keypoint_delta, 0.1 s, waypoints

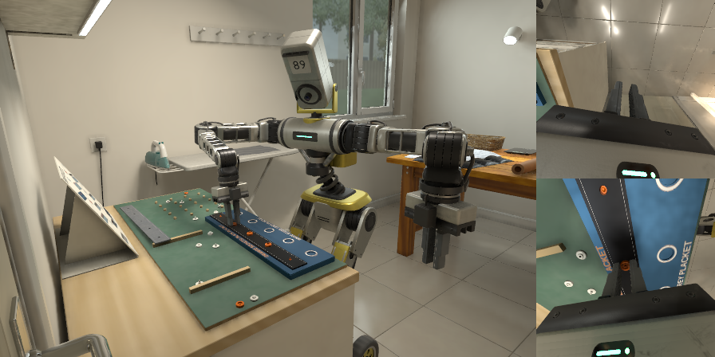R -128 399 1015, 7 99 -10, 82 0 57, 16. L 302 313 564, 0 100 0, 42 0 -91, 14. Base. Camera 1245, -1 25 97, 100 4 0

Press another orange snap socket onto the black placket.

R500500500491501494509501507 L500500500499500500499500500 B500500500
